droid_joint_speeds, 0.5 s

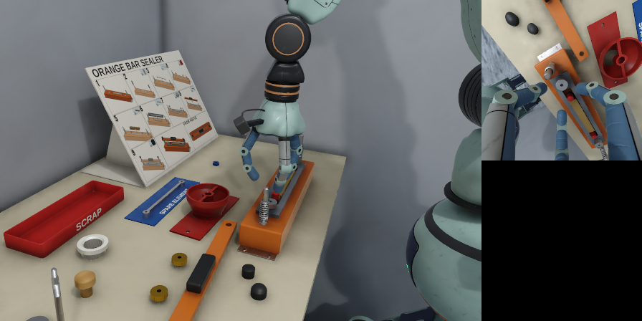R joints -20 9 132 -6 30 74, 302 117 128, -1 1 -100, 65 -76 -1, 53, tips 0 -35 147, 30 17 147, -30 17 147. Torso joints 212. Base. Camera 51 748 437, 42 -82 -38, -88 -48 7

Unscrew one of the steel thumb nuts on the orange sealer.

[0.01, 0.23, 0.03, -0.08, -0.25, 0.08, 0.63, 0.000, 0.000, 0.000, 0.000, 0.000, 0.000, 0.000, 0.000, 0.000, 0.000, 0.000, 0.000, 0.000]
